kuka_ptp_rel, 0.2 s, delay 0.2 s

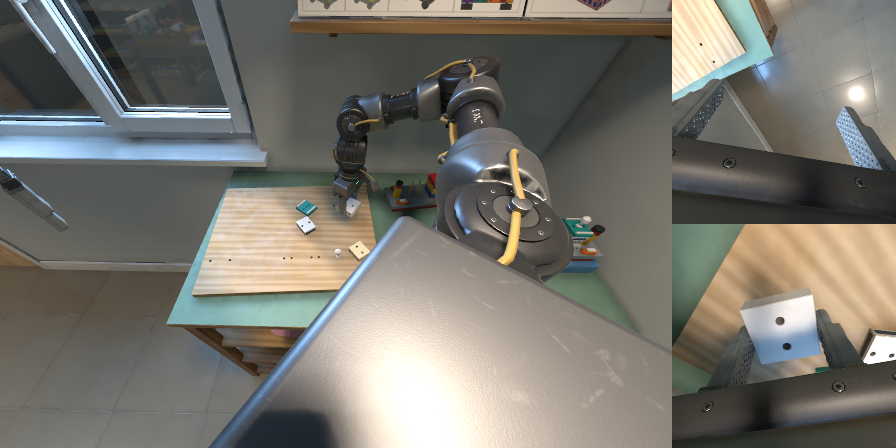R joints 92 73 -112 102 -70 -4 115, 411 -527 82, 0 0 -100, -6 100 0, 57. L joints 147 -5 -143 93 -27 55 -169, 518 58 411, 0 0 -100, 0 100 0, 110. Torso joints 831. Base. Head -52 50. Camera 98 -60 662, 39 -50 -77, -79 -62 0

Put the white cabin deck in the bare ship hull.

R: PTP_REL {A1 2.29, A2 5.27, A3 2.20, A4 -5.15, A5 -4.83, A6 1.05, A7 -21.42}
R: GRIP(51.2)
L: PTP_REL {A1 -0.08, A2 0.09, A3 -0.13, A4 -0.03, A5 0.04, A6 -0.01, A7 -0.14}
